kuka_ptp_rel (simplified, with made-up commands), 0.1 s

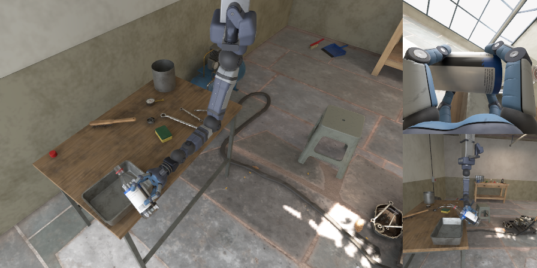R joints 29 16 81 0 -8 105, 564 -313 931, 87 -48 -1, -47 -84 -26, 89, tips 0 -56 146, 51 -5 146, -4 49 146, -52 5 146. Torso joints 325. Base. Camera 1064 21 1892, -67 -10 -73, -14 99 0

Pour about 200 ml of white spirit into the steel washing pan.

PTP_REL {A1 -0.82, A2 0.53, A3 -1.97, A4 0.05, A5 1.66, A6 2.92}
GRIP(74.1)
